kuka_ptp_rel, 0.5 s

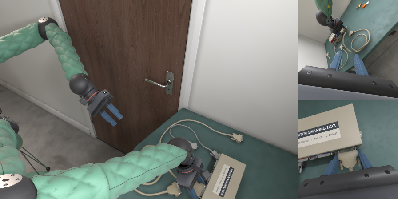R joints 26 123 -55 108 -100 56 93, 409 -938 53, 3 -48 -88, -100 -7 0, 54. L joints 99 -10 -89 106 -126 36 -13, 410 -544 179, 1 -88 -48, -44 43 -79, 36. Torso joints 568. Camera 10 -1005 883, 57 42 -70, 59 -81 0

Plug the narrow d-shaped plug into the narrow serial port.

R: PTP_REL {A1 0.09, A2 0.32, A3 0.47, A4 0.27, A5 0.65, A6 0.53, A7 -0.06}
R: GRIP(65.7)
L: PTP_REL {A1 -0.05, A2 0.01, A3 -0.07, A4 -0.05, A5 0.03, A6 -0.08, A7 -0.10}
